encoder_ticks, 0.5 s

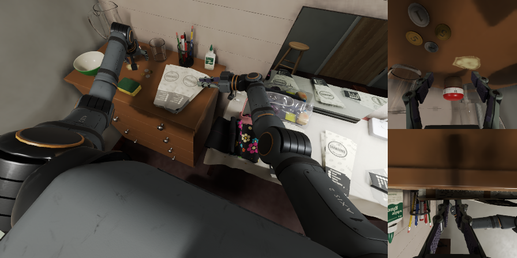R joints 54 -20 22 61 -69 -96, 609 203 37, 0 94 -34, -100 0 0, 14. L joints 34 39 65 20 -74 23, 626 581 33, 41 33 -85, -63 78 0, 84. Torso joints 628. Camera 114 28 544, 43 19 -88, 40 -92 0
2663,1824,2303,2747,1266,960,14,2438,2488,2790,2274,1203,2314,84,628

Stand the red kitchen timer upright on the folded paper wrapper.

2665,1824,2299,2746,1267,959,14,2553,2455,2628,2225,1259,2255,84,628
